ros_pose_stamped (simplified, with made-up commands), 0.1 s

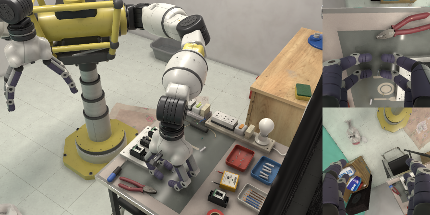R 642 -130 262, 0 0 -100, -30 95 0, 202, tips 29 -117 235, 29 116 235, -29 116 235, -29 -116 235. L 934 318 7, 0 0 -100, -75 -66 0, 26, tips 29 26 210, 29 -26 211, -29 -26 211, -29 25 211. Camera 1656 153 956, -76 14 -63, 18 98 -1
right_pose: {position: {x: 0.6424, y: -0.1301, z: 0.2623}, orientation: {x: -0.151, y: 0.989, z: 0.000, w: 0.000}}
right_gripper: {position: 0.2017}
right_thumb: {thumb_x: 0.0295, thumb_y: -0.1166, thumb_z: 0.2346}
right_index: {index_x: 0.0295, index_y: 0.1164, index_z: 0.2347}
right_middle: {middle_x: -0.0295, middle_y: 0.1164, middle_z: 0.2347}
right_ring: {ring_x: -0.0295, ring_y: -0.1164, ring_z: 0.2347}
left_pose: {position: {x: 0.9344, y: 0.3183, z: 0.0068}, orientation: {x: 0.912, y: -0.410, z: -0.001, w: 0.002}}
left_gripper: {position: 0.0261}
left_thumb: {thumb_x: 0.0295, thumb_y: 0.0261, thumb_z: 0.2102}
left_index: {index_x: 0.0295, index_y: -0.0256, index_z: 0.2106}
left_middle: {middle_x: -0.0295, middle_y: -0.0256, middle_z: 0.2106}
left_ring: {ring_x: -0.0295, ring_y: 0.0255, ring_z: 0.2105}

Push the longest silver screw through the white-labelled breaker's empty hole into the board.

right_thumb: {thumb_x: 0.0295, thumb_y: -0.1166, thumb_z: 0.2347}
right_index: {index_x: 0.0295, index_y: 0.1163, index_z: 0.2347}
right_middle: {middle_x: -0.0295, middle_y: 0.1163, middle_z: 0.2347}
right_ring: {ring_x: -0.0295, ring_y: -0.1163, ring_z: 0.2347}
left_pose: {position: {x: 0.9345, y: 0.3182, z: 0.0008}, orientation: {x: 0.912, y: -0.410, z: 0.000, w: 0.002}}
left_thumb: {thumb_x: 0.0295, thumb_y: 0.0254, thumb_z: 0.2103}
left_index: {index_x: 0.0295, index_y: -0.0251, index_z: 0.2106}
left_middle: {middle_x: -0.0295, middle_y: -0.0251, middle_z: 0.2106}
left_ring: {ring_x: -0.0295, ring_y: 0.0250, ring_z: 0.2106}
